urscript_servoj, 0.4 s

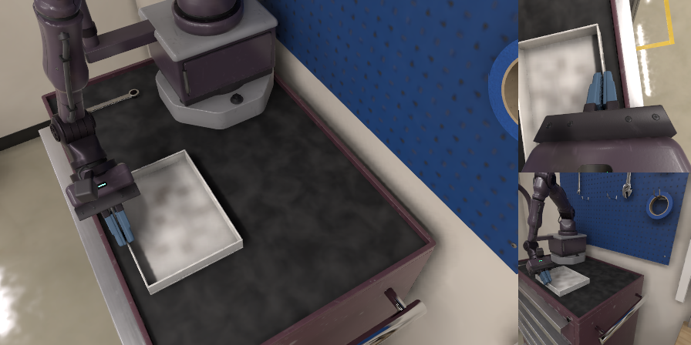R joints 51 58 -15 117 112 54 14, 265 -296 994, 70 0 -71, -1 -100 0, 3. Camera 690 -290 1614, -54 30 -79, 50 86 -1
servoj([0.8862, 1.0099, -0.2661, 2.0486, 1.9619, 0.9362, 0.2528])
rq_move(248)

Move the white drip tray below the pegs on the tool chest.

servoj([0.8800, 0.9477, -0.2763, 2.0793, 1.9277, 0.9255, 0.2884])
rq_move(255)
